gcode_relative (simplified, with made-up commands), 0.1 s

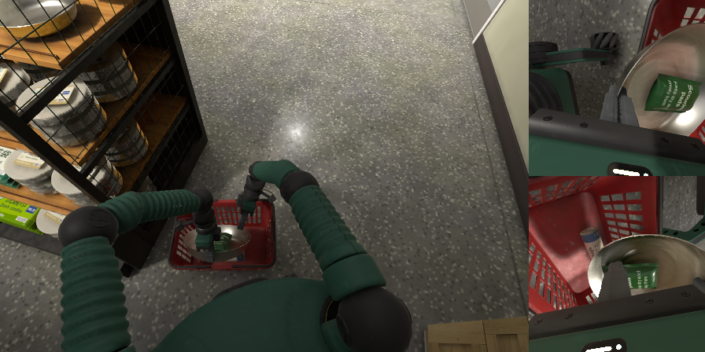R 495 -68 275, -35 44 -83, -81 30 50, 0. L 392 68 344, -38 14 -92, 85 -33 -40, 3. Base. Head -20 57. Camera 100 -24 1262, 50 -18 -84, -34 -94 0

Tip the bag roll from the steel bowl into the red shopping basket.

T2 G91 G1 X0.0 Y0.0 Z0.0 A0.0 B0.0 C0.0 S0.0
